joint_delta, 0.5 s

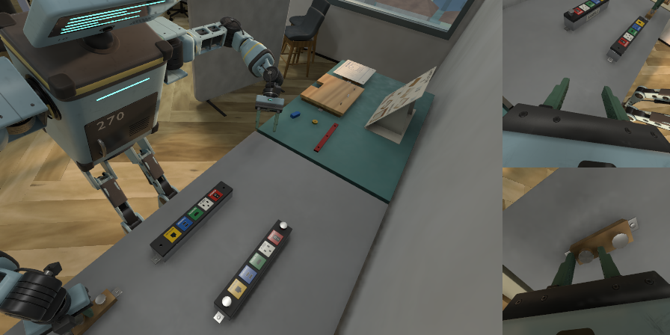R joints 68 71 -57 102 -105 83 -137, 439 -437 41, 0 1 -100, 26 97 1, 42. L joints 107 94 -99 112 -49 46 -66, 430 384 166, 38 -66 -65, -87 -49 -1, 60. Torso joints 442. Base. Camera 811 -338 805, -34 58 -74, 80 59 10

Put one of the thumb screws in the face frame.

R498500499499498497500460
